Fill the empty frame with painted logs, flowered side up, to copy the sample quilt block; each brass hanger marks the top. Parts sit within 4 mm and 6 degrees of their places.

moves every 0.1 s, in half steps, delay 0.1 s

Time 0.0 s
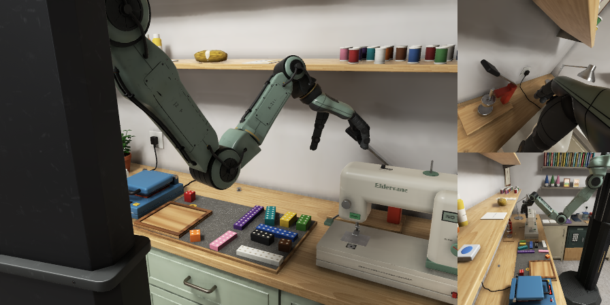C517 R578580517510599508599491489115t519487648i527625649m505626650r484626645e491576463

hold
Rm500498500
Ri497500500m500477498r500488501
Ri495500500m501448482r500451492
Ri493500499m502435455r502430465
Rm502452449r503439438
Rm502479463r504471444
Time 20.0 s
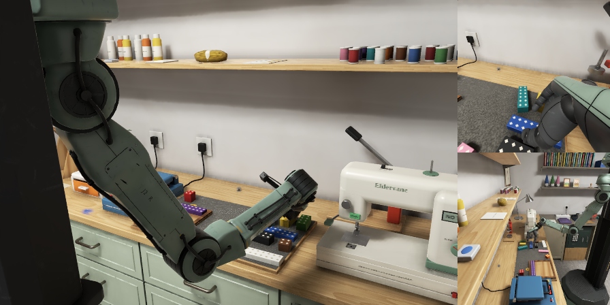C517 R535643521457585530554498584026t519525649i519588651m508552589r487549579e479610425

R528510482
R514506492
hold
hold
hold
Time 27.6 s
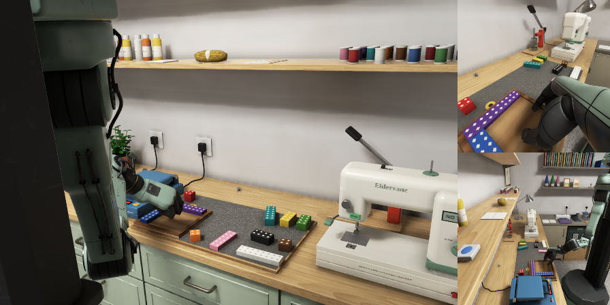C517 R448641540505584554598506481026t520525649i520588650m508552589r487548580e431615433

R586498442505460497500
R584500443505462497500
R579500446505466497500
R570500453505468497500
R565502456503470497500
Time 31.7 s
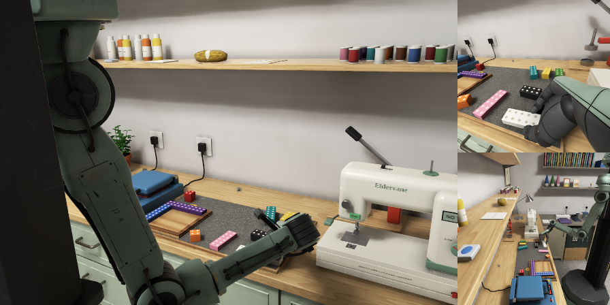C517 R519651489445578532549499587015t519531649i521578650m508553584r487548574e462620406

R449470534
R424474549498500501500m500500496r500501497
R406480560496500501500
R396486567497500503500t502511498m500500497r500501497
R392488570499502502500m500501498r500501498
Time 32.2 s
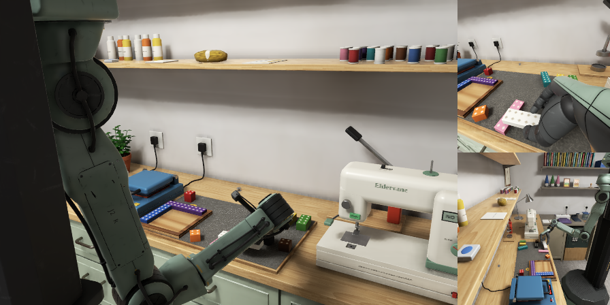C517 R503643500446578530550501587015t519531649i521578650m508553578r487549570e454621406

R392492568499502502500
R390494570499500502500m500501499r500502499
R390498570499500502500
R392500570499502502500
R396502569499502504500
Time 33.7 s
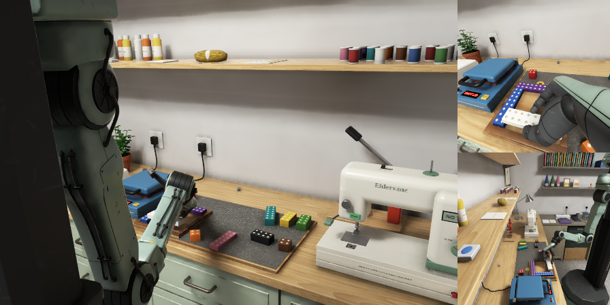C517 R444644538443578527551507586016t520531649i521578650m508554576r487552568e445621413

R502522501494500502500
R499516504
R497506503
R496504501
R498506501
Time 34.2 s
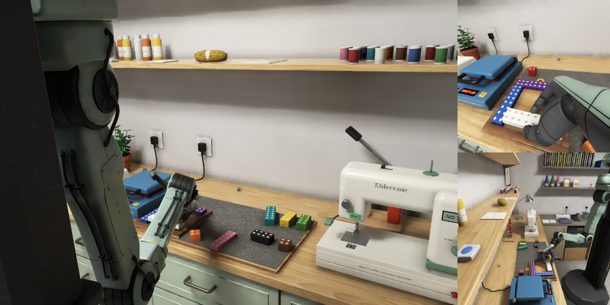C517 R444647538443578525551510586016t520531649i521578650m508554576r487552568e445621414

R498508501
R500512500t501509498i500492498
R499510496t500503500i500497500
R498502492t500499500i500501500
hold
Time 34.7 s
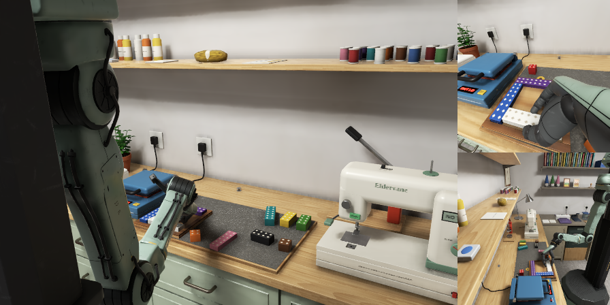C517 R444649538443578525551510585016t520531649i520579650m508554576r487552568e445621413

Rt500499500i500501500
Rt500499500i500501500
R500500500t501497500i500503500
Rt500493500i499507500m500499504r500499503
Rt500495500m500499507r500499506
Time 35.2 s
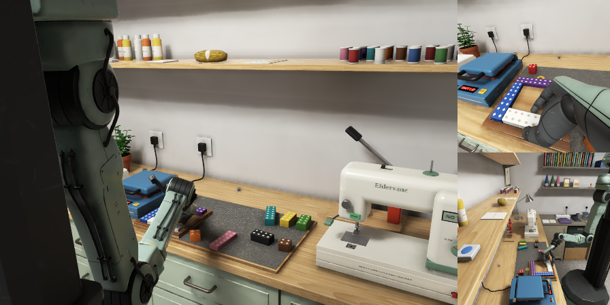C517 R444649537443578525551510585020t520528649i521581650m508554576r487552568e444621413

Rt499498500m500500507r500499506
Rt500501500m499500507r500499507
R500494500m499500507r500499505
R500482500m500499505r500498505
R505472497500506500500m500500503
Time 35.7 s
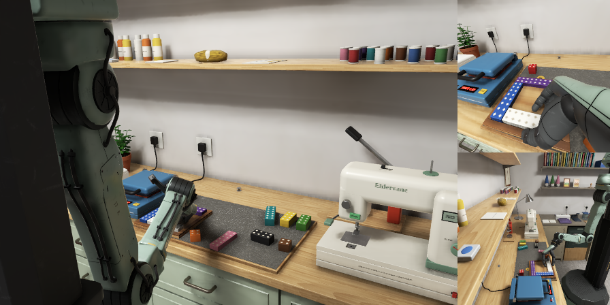C517 R444649537443578525551510585027t519524649i520588650m508553586r487550577e444621413

R515468488500516500500
R525472477502528499500m500500501
R533480469502540499500m500500501
R540488465504548499500
R544494464503552497500
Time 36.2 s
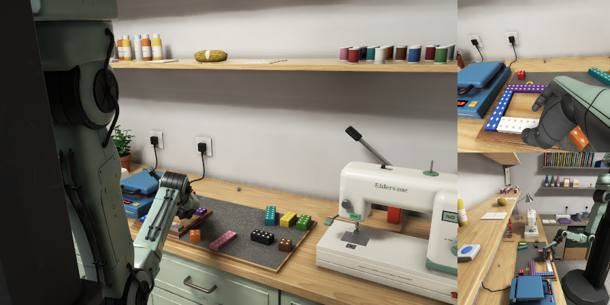C517 R449642533449578537568509573026t520525649i520588651m508552589r487548579e443622407

R544496462503554497500
R542498464503554497500
R542502464501554498500
R542502464501554496500
R542504464501554496500
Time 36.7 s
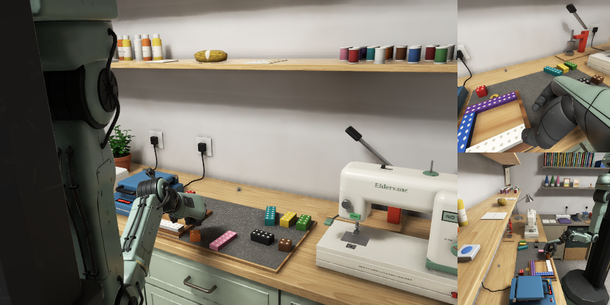C517 R462640524476577559595506532026t520525649i520588651m508552589r487548579e440622395

R543504466501554496500
R543506468501554496500
R543508468501554496500
R543510468498552494500
R540510471498550494500
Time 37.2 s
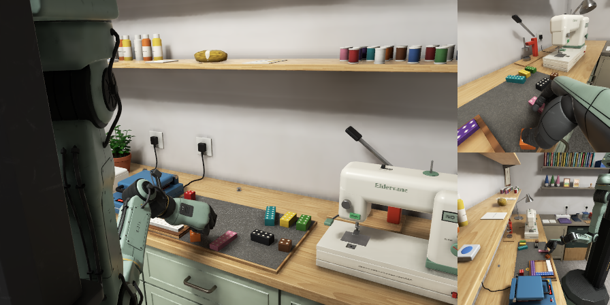C517 R476641514511576564598502481026t520525649i520588651m508552589r487548579e440622397

R537510476499546496500
R532510479497540497500
R525510483498532499500
R516510490499522498500
R511510493498512499500
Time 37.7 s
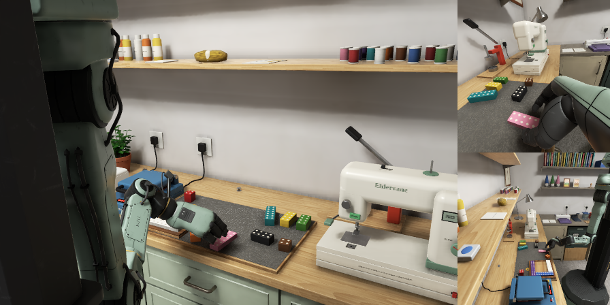C517 R486644507537575554584499445026t520525649i520588651m508552589r487548579e440622406

hold
hold
hold
R509512512
R516524523t500502500i500498500
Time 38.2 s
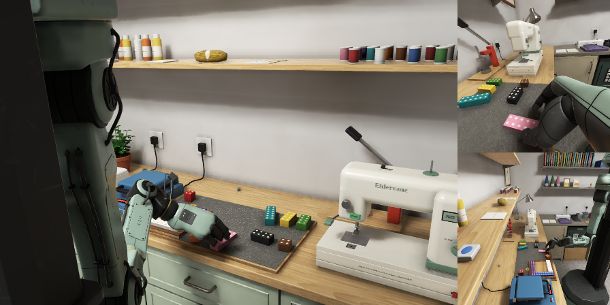C517 R487645506540576552581498441026t520525649i520588651m508552589r487548579e440622408

R516526523
R513524517t500503500i500496500
R506518509t500505500i501493500
R501510502t500506500i501493500
Rt500506500i501493500
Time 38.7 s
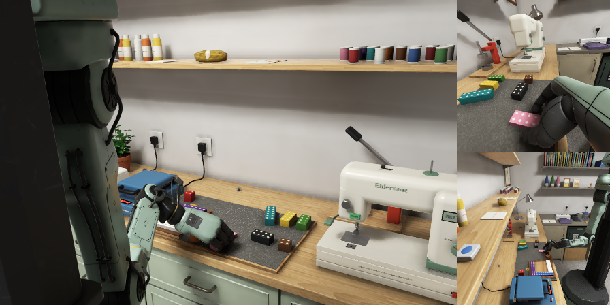C517 R491651511540576551580498441021t520528649i520584651m508552589r487548579e441621412

Rt500505499i500497499
R500502500t500503499i500494499
Rt500507498i501491498m500500497r500500498
R500500500t500510498i501488497m500500496r500500496
hold
R500498500t501512497i502488497m500500496r500500496
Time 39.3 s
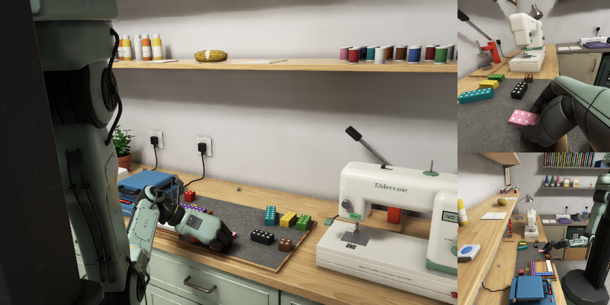C517 R491652511540576552581498441015t520532649i521579650m508552587r487548578e441621412

R500488500m500500496r500500497
R499478502m500500496r500500497
R487468514m500500496r500501497
R472464528498498501500
R457466549496496499500t501511498m500500496r500501497
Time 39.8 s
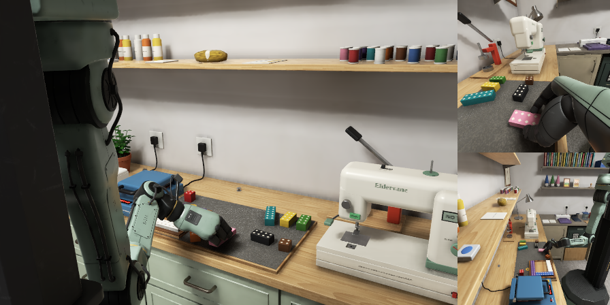C517 R490648512540576552581498441015t520532649i521579650m508553581r487549572e440621413

R445474564496496499500
R436482573494494500500m500501497r500501497
R432488574494492500500
R434494571496492499500
R437498568496494501500i501489497m500501499r499502499
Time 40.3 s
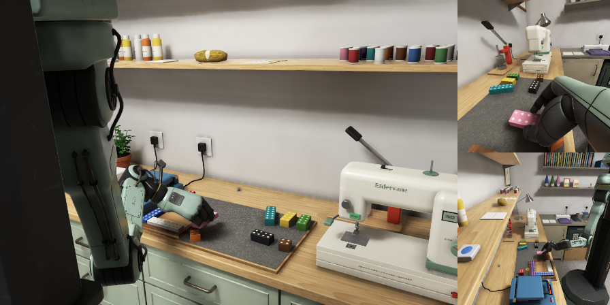C517 R475641529538578550583494445015t519532649i521579650m508553577r487550568e436616431

R445502558496494501500
R456504547496494501500
R471508530
R482510519
hold
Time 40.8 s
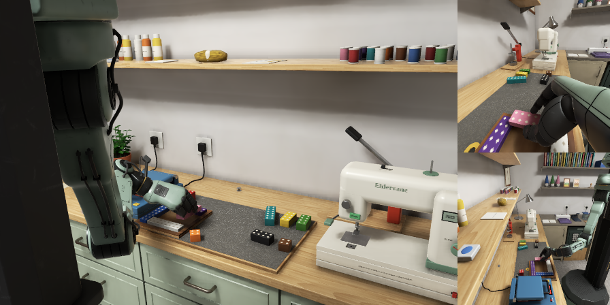C517 R461642544537579549585492449016t519531649i521579650m508554576r486552567e430609445

R499500502
R500500500498498501500
hold
hold
R500500500504500499500
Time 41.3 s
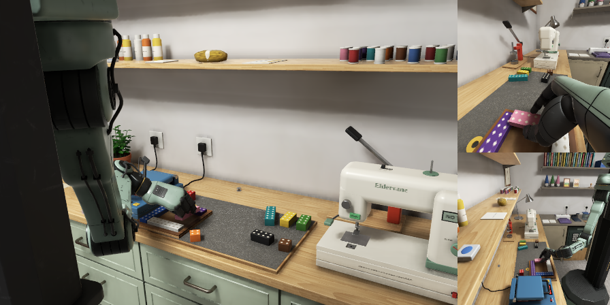C517 R460643545536580548586492450016t519531649i521579650m508554576r486552567e429609446

R500500500508500498500
R500500500513500495500
R502500499514500492500
R501502498513500493500
R499502498509502496500
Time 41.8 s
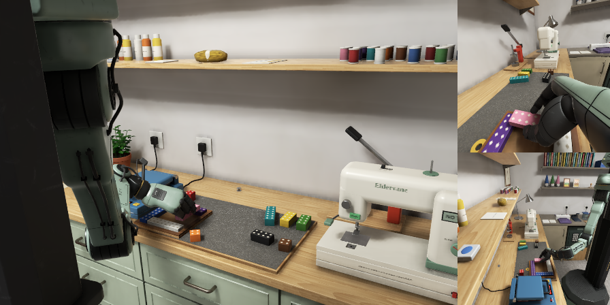C517 R460643545539574555586493449016t519531649i521579650m508554576r486552567e429610443

R500500500
hold
hold
hold
R500508500499500498500
R500516500499500496500
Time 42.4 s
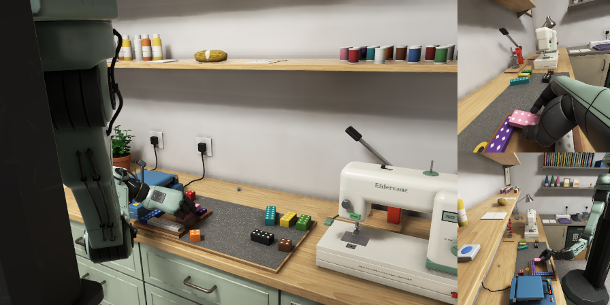C517 R460643545541571557585493448016t519531649i521579650m508554576r486552567e429611442

R497514497
R497506495
R498504494498500501500
R499502498497500503500
R501504502493500504500
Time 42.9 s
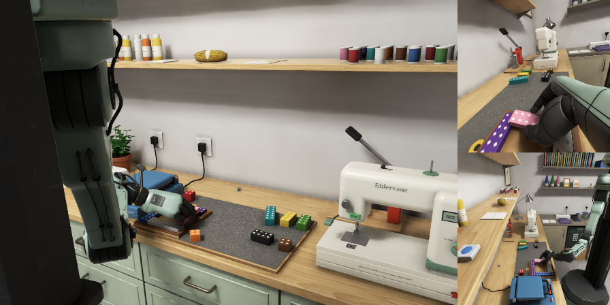C517 R460646545542571557585491448016t519531649i521579650m508554576r486552567e429611442

R501506504489500505500
R503512503493500504500
R504518501t501509498i501492498
R505514497t500503499i500497499
R505504497t500499500i500501500
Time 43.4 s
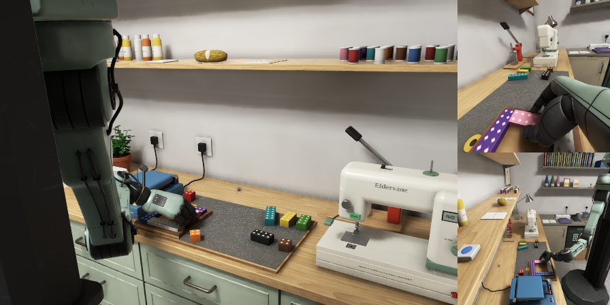C517 R460649545540575552585491448016t519531649i520579650m508554576r486552567e429610444

R505500497
Rt500499500i500501500
Rt500499500i500501500
R500500500t500497500i500503500
Rt500494500i499506500m500499504r500498503
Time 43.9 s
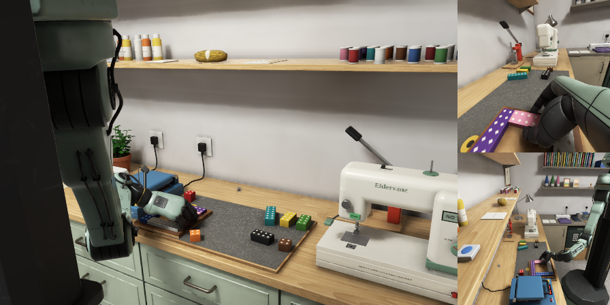C517 R461650544539575553585491449019t519529649i520581650m508554576r486552567e430610444

Rt500495500i499506500m500498508r501497507
Rt500498500m500498509r501497508
Rm500499508r501498508
R500496500m500500503r500499506
R500484500m500500503
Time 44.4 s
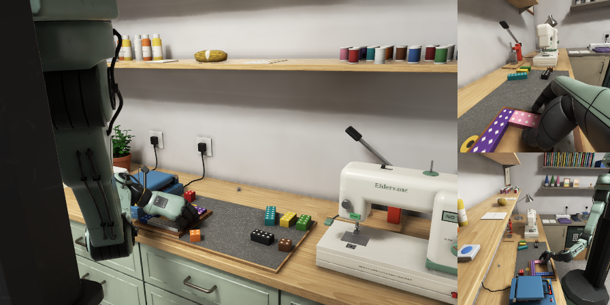C517 R461650544540575552585491448026t519525649i519587650m508552585r487549576e430610444

R506472500500498500500m500500503
R529466499500494500500
R555466498501492502500
R586472496501488504500
R608482494502484501500
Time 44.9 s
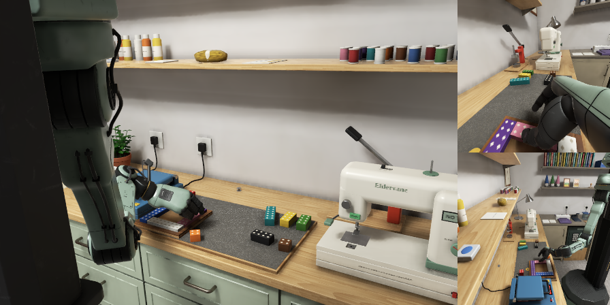C517 R467642544537576554587492452026t519525649i519587650m508552589r487548579e433612441

R620488493502482501500
R625492494502482501500
R625496494502480501500
R625500494502480501500
R623504495503482503500
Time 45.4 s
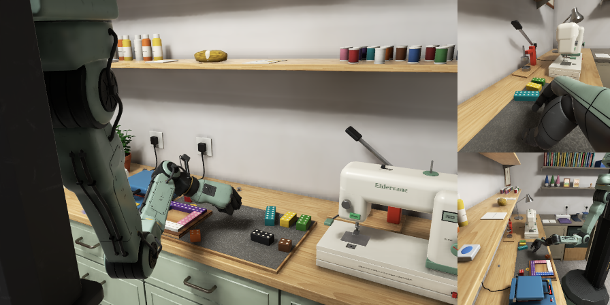C517 R499639543525576560594495467026t519525649i519588650m508552589r487548579e445616432

R612506495503484503500
R594508496502486501500
R576508497502488499500
R551510497
R531510498502496499500
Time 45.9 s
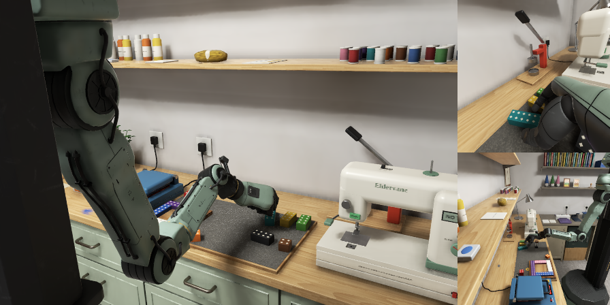C517 R527641542513576564598498482026t519525649i519588650m508552589r487548579e455616430

R515508500
R504504501500500500500
hold
R498500501
hold
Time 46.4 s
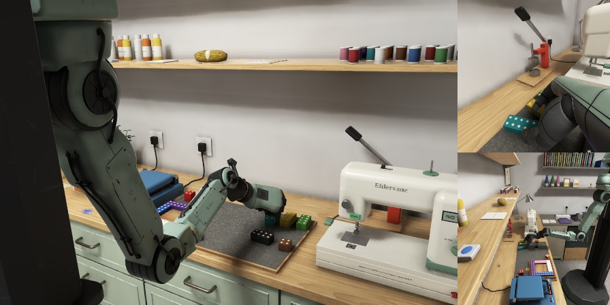C517 R531643542512575565599498484026t519525649i519588650m508552589r487548579e457615430

hold
R501506510
R502518524t500501500i500498500
R503526528t500502500
R504526524t500501500
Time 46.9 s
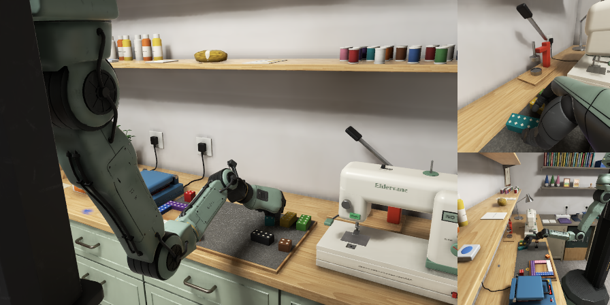C517 R531645545512575565599498484025t519525649i519587650m508552589r487548579e457614432

R504520514t500504500i500496500
R502512506t500505500i501494500
Rt500505500i501494500
R500502500t500505500i501494500
Rt500505500i500495500
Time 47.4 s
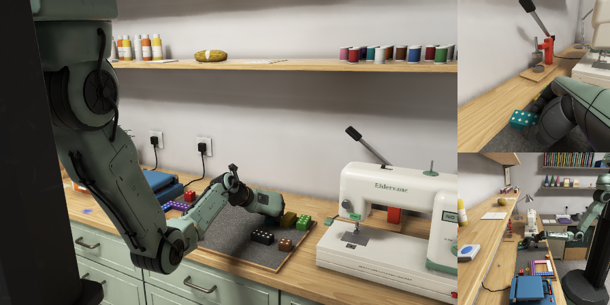C517 R532649548512575565599498484017t520530649i520581650m508552589r487548579e458613435

Rt500503499i500496499
Rt500506498i501492498m500501498r500501498
Rt501510497i502489497m500500496r500500496
hold
R500492500t500511498m500500496r500500497
R498478501i501489497m500500496r500500497
R482468503500492500500t501511498m500500496r500500497
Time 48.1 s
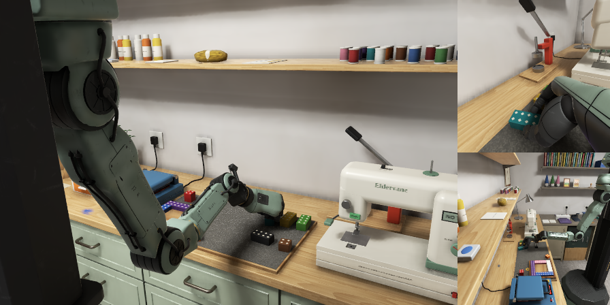C517 R532649548512575565599498484015t520532648i521579650m508552585r487548575e458613435

R460466504498482499500m500500496r500501497
R434472509498470499500m500500496r500501497
R410476513498460499500
R397482517498454499500m500500497r500501497
R393486518499450498500
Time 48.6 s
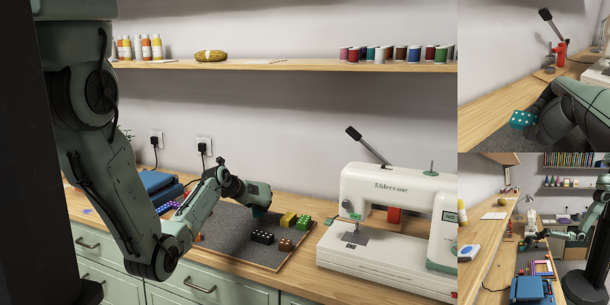C517 R517641550499577564600497505015t519532649i520579650m508552579r487549571e455615430

R389490519499448498500m500501498r500501498
R387492517499448498500
R385494518499448498500m500502499r500501499
R385498518499448498500
R389498519499448498500
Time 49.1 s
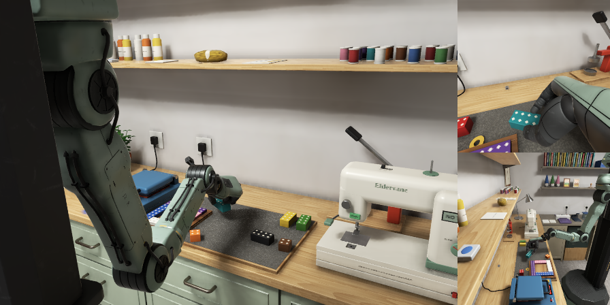C517 R485638555473578556586494550015t519532649i520579650m509554576r487551568e450618425

R394500520499450498500
R406504519501456498500
R421506515502464499500
R440508509500474500500
R461508508500482500500
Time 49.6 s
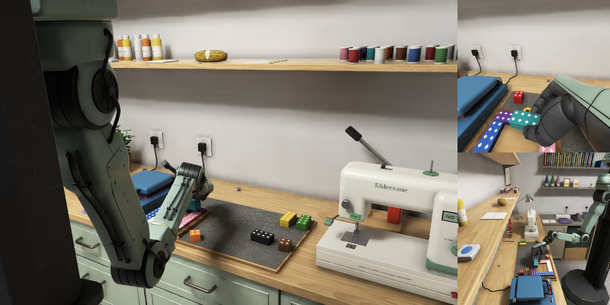C517 R458639559455580540558492581016t519532649i520579650m509554576r487551568e449617428

R481506505500490500500
R494502502
hold
hold
R500502500
R500508500499500502500
